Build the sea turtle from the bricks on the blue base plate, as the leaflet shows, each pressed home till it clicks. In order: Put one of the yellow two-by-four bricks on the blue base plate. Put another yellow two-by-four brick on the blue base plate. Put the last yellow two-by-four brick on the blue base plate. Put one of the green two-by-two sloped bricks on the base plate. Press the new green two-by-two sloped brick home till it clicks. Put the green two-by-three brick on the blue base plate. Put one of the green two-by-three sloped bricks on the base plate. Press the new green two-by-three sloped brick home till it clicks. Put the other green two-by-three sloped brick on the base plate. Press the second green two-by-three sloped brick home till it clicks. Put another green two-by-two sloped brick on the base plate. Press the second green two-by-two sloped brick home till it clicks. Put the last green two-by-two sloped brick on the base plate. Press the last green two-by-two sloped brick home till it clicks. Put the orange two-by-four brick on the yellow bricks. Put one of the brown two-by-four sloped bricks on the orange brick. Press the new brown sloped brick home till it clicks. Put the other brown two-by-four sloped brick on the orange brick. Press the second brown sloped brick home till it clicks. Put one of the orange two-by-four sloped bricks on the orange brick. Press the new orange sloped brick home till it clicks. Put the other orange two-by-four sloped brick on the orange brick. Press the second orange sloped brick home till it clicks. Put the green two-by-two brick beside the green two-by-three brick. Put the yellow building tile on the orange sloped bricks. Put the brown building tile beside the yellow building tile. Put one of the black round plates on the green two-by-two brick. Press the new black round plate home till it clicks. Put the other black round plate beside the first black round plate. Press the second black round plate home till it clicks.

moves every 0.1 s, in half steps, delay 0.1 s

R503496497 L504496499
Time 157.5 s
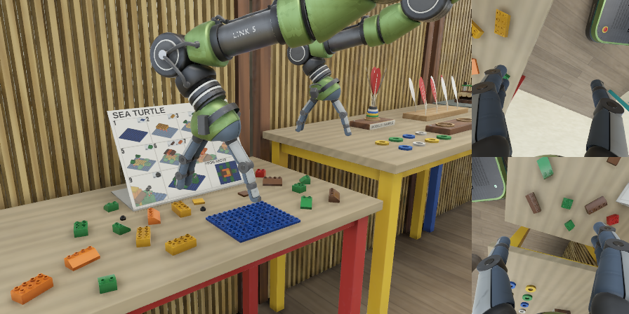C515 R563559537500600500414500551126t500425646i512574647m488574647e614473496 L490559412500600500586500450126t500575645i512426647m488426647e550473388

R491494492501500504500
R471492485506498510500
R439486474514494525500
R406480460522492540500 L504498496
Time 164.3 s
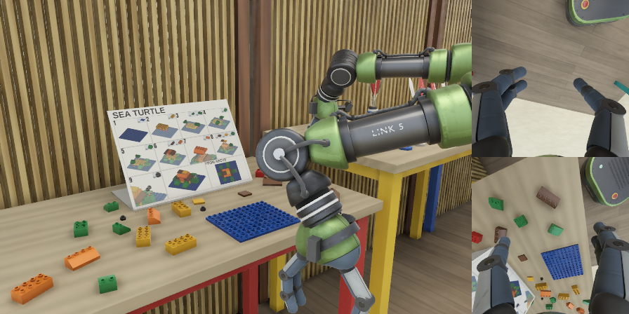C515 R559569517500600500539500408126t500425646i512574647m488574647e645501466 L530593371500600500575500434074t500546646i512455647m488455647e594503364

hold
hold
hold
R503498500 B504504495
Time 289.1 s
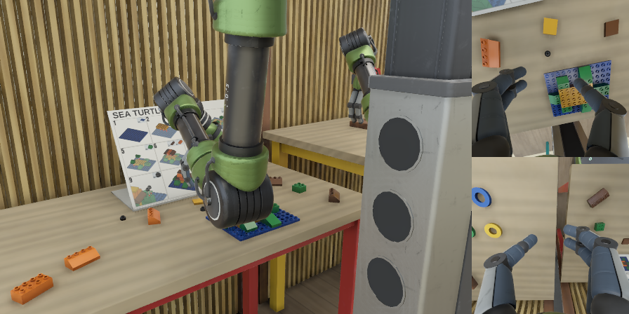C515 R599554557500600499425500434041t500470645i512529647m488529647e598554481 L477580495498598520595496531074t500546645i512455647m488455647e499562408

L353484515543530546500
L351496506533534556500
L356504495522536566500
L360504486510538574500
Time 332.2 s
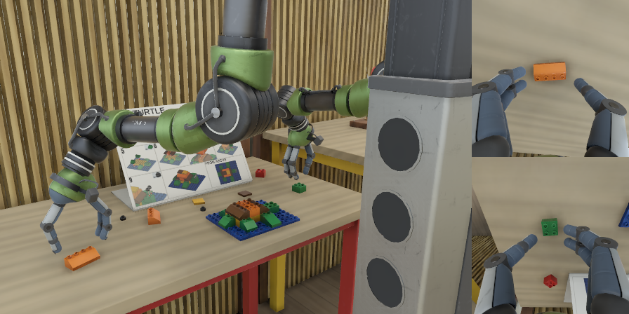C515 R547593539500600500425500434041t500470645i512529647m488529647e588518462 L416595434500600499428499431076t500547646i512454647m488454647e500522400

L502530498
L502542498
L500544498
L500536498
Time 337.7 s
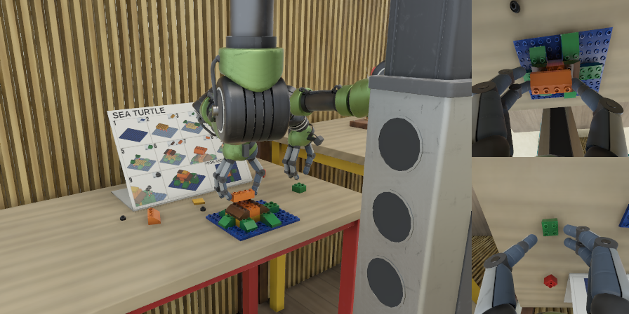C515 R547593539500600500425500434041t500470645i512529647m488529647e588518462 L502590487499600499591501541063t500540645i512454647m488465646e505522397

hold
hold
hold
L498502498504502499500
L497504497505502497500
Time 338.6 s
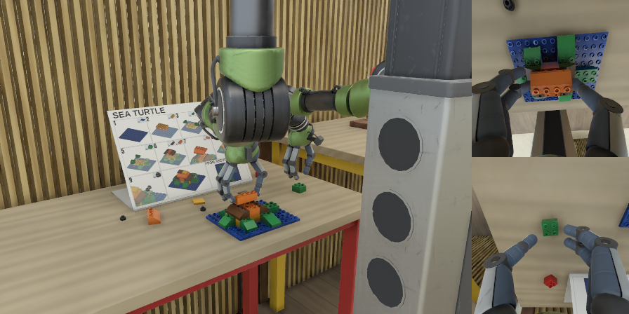C515 R547593539500600500425500434041t500470645i512529647m488529647e588518462 L502591488501600501590499543063t500540645i512454647m488465646e505522396

hold
hold
hold
Lt500499500m500502500
Lt500499500m500501500
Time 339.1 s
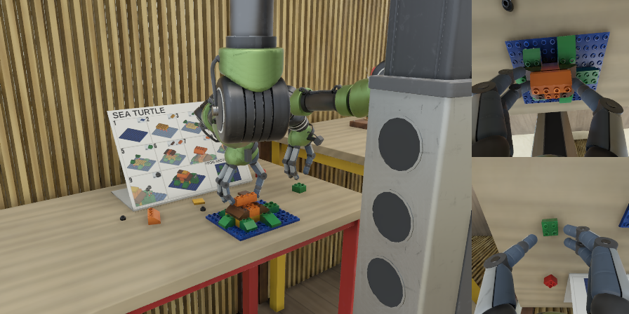C515 R547593539500600500425500434041t500470645i512529647m488529647e588518462 L502592488501600501590499543063t500540645i512454647m488465646e505522397

Lt500501500i500499500m500499500
L500496498t500502500i500497500m500499500
L500480498500498500500t500503500i500496500m500498500
L498464498498496502500t500503500i500497500m500497500
L495458495i500501500
L488464491t500502500i500504500m500494500
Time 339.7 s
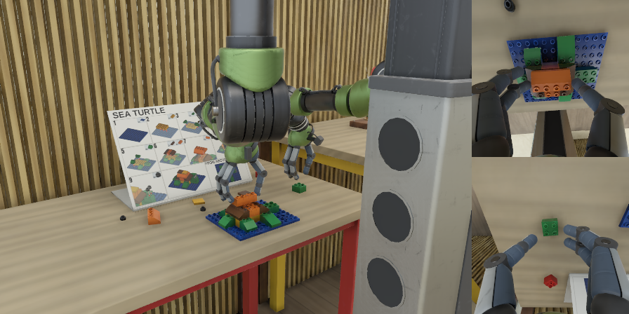C515 R547593539500600500425500434041t500470645i512529647m488529647e588518462 L502590488501600501590499543070t500543645i512451647m488462646e505522396

L472478479500500500500t500502500
L455490472i500503500
L452500469
L457506472
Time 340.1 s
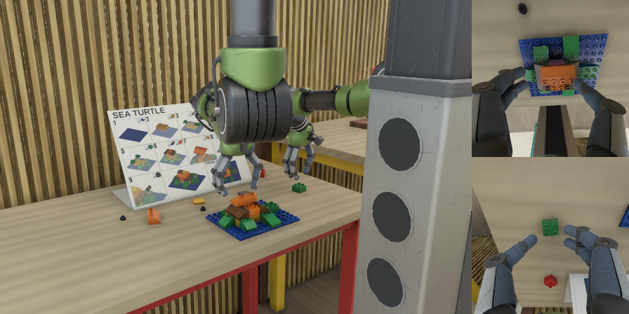C515 R547593539500600500425500434041t500470645i512529647m488529647e588518462 L498586486500600501590499544072t500545645i512455647m488457646e506522395

L473512482
L486516489
L497520493497500503500
L501522494497500505500
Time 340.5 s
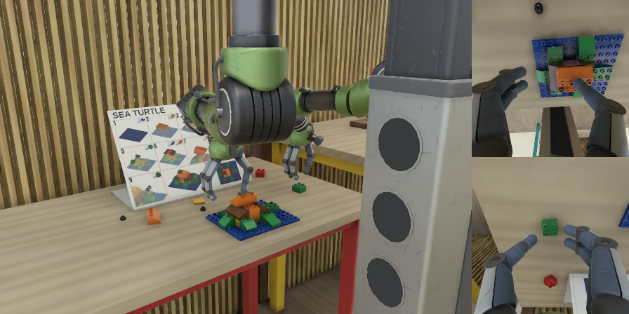C515 R547593539500600500425500434041t500470645i512529647m488529647e588518462 L493587482501600501590499544073t500545645i512455647m488456646e506522394

L501524494496500507500
L502532492494500509500
L500536490492500508500
L500538490492500510500
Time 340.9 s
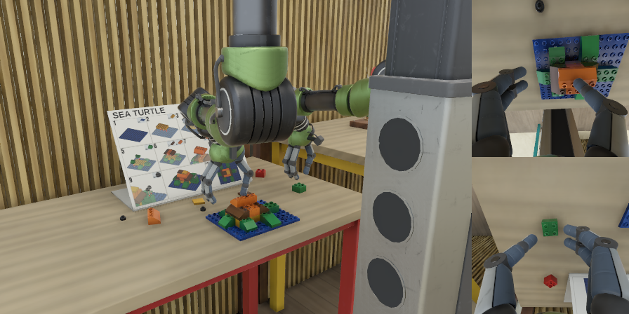C515 R547593538500600500425500434041t500470645i512529647m488529647e588518462 L493589482499600500590501544073t500545645i512455647m488456646e506522394

Lt500501502
L503534488492500508500
L502518492495500505500t500501503
L501502496498500500500
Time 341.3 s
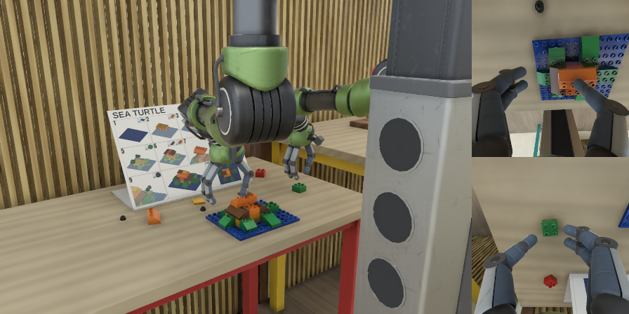C515 R547593538500600500425500434041t500470645i512529647m488529647e588518463 L493590482499600500590500544072t500545644i512455647m488456646e506522394

L500488498500500500500t500501503
L502476498
L502476498
L502482498t500500499
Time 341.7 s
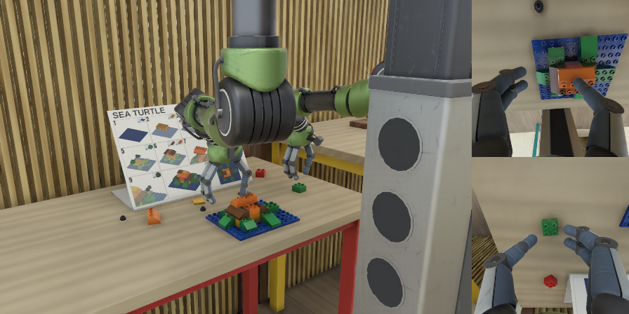C515 R547593539500600500425500434041t500470645i512529647m488529647e588518462 L492588482502600501590498544073t500546647i512455647m488456646e506522394

hold
hold
Lt500500499
hold
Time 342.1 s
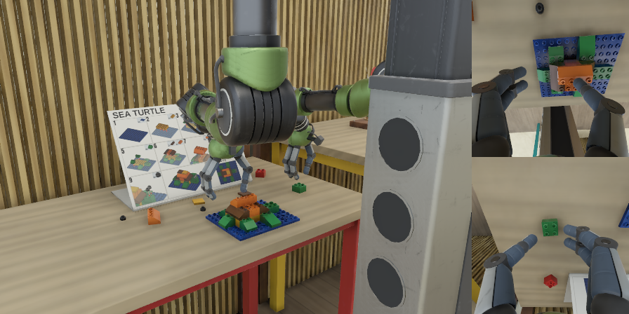C515 R547593538500600500425500434041t500470645i512529647m488529647e588518462 L493586482500600500590500544073t500546646i512455647m488456646e506522394

hold
L500490498t500501500i500499500m500498500
L498482498500498500500
L484486500500488500500
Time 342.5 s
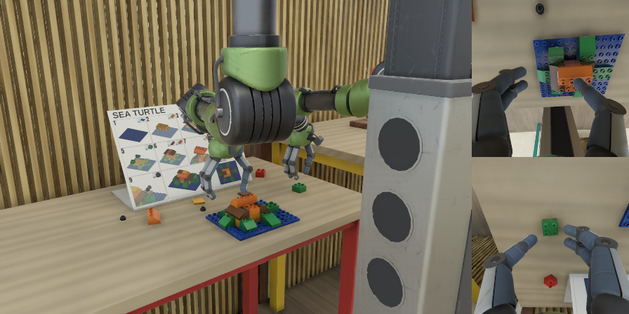C515 R547593539500600500425500434041t500470645i512529647m488529647e588518462 L492586482500600500590500544073t500546645i512455647m488456646e506522394

L464496504500474500500t500501500
L435506508500452500500
L414512510500430500500
L401514511502414500500
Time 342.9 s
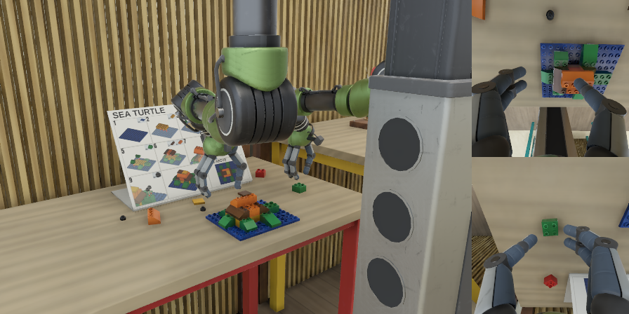C515 R547593539500600500425500434041t500470645i512529647m488529647e588518462 L488585483500600500584500555075t500547646i512454647m488455646e506522394

L397514510502404502500
L397514510502400502500
L399514511500396502500
L399516513500396502500
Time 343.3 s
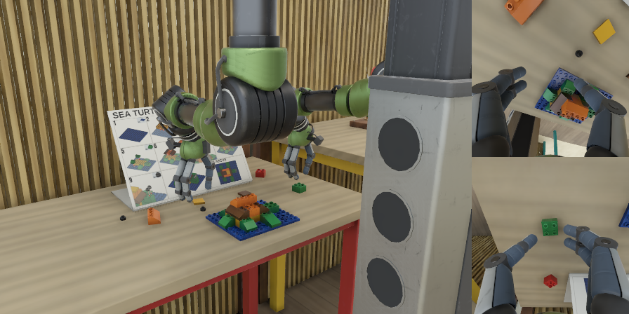C515 R547593539500600500425500434041t500470645i512529647m488529647e588518462 L471587485500600500547500589075t500547646i512454647m488455646e506522395

L399518513500398502500
L401518513502408502500
L410520511502420502500
L428524509502440502500
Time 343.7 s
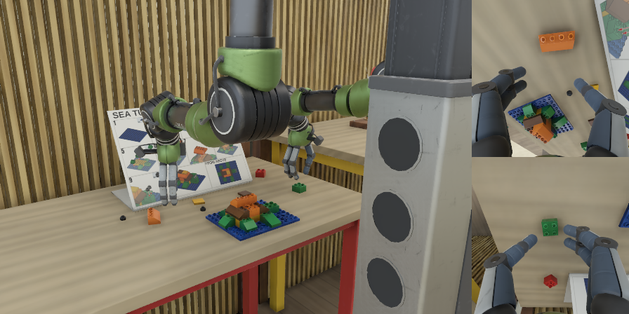C515 R547593539500600500425500434041t500470645i512529647m488529647e588518462 L454590487501600500491500600075t500547646i512454647m488455646e504522399

L450524505502460502500
L473518502502478502500
L488508499
L496502499500496502500
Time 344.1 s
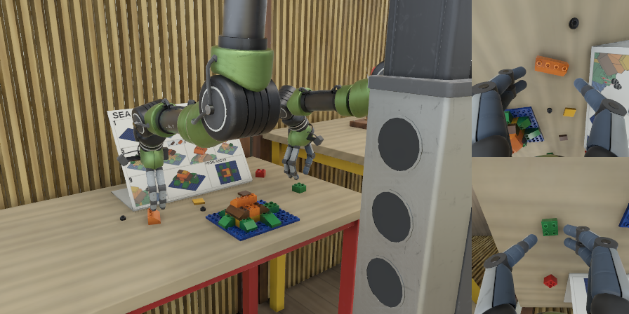C515 R547593539500600500425500434041t500470645i512529647m488529647e588518462 L444594489500600500464500593075t500547646i512454647m488455646e501522403

hold
hold
L502498498
hold
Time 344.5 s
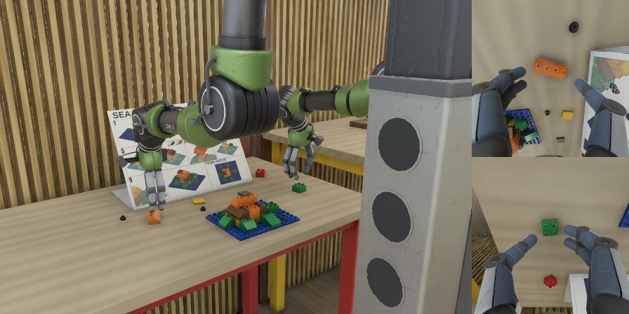C515 R547593539500600500425500434041t500470645i512529647m488529647e588518462 L444595489500600500462500593075t500547646i512454647m488455646e500522403

L502506498
L502522498
L502536498500502500500
L500544500
L500540500
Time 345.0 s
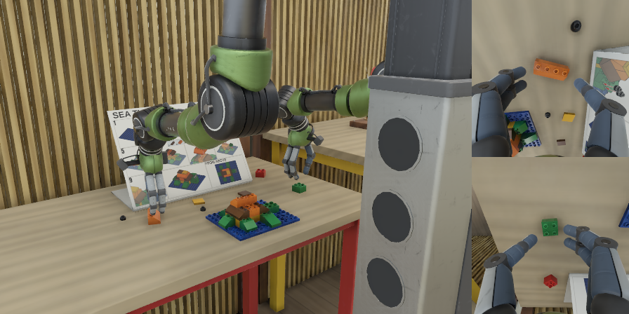C515 R547593539500600500425500434041t500470645i512529647m488529647e588518462 L444598489500600500462500593075t500547646i512454647m488455646e500522404

L500532500
L502520498
L502510498500500500500
hold
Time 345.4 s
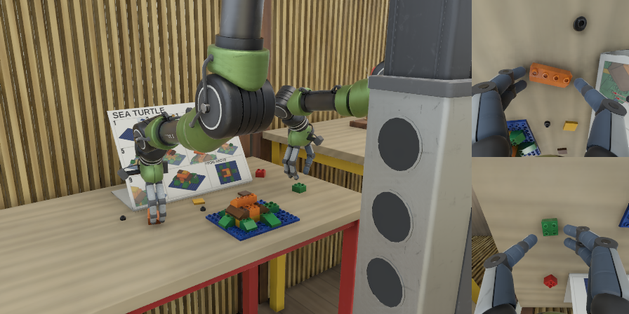C515 R547593539500600500425500434041t500470645i512529647m488529647e588518462 L444603489500600500463500593075t500547646i512454647m488455646e499522405

hold
hold
Lt500492500i500513500
L500498498
hold
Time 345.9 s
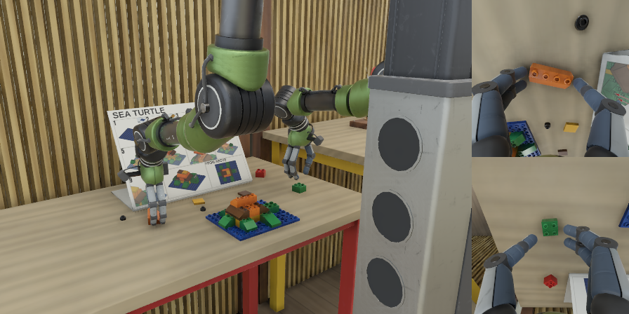C515 R547593539500600500425500434041t500470645i512529647m488529647e588518462 L444604489500600500463500593069t500543646i512460647m488455646e499522406

Lt500497500
Lt500495499i500507499
Lt500493500i500510499
Lt500492499i500512498
Lt500491499i500515497
